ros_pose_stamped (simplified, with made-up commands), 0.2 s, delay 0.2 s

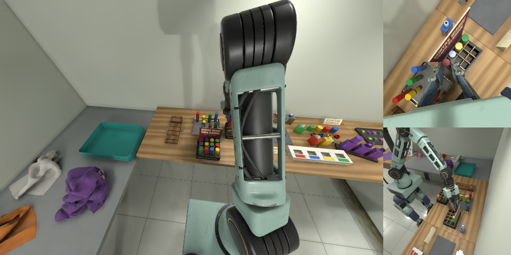R 571 -33 116, 28 -22 -93, -60 -80 0, 21. Base. Camera -3 144 680, 65 7 -76, 11 -99 0
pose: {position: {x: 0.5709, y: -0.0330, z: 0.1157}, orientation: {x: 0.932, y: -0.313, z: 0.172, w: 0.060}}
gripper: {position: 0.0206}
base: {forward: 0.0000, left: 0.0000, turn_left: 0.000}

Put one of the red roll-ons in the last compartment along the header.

pose: {position: {x: 0.5710, y: -0.0330, z: 0.0949}, orientation: {x: 0.932, y: -0.313, z: 0.172, w: 0.059}}
gripper: {position: 0.0148}
